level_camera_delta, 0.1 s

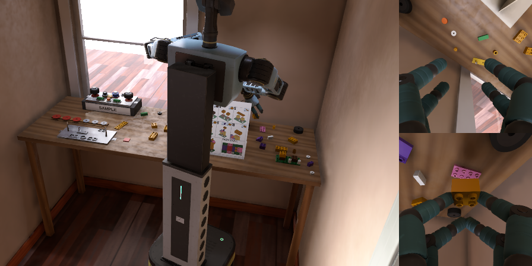R 398 987 1950, 52 85 11, -21 1 98, 25, tips 18 -20 130, 19 21 131, -19 5 126, -19 -5 126. L 72 781 2010, 0 100 0, -91 0 -42, 47, tips 19 31 131, 19 -32 131, -19 -31 131, -19 31 131. Base. Camera 1904, 2 50 86, 100 -5 0

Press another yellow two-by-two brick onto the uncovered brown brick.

R500500500500500500485t500523491i500464480m500482489r500518489 L500500499500500500501t500499500i500499500m500500500r500500500 B491486435
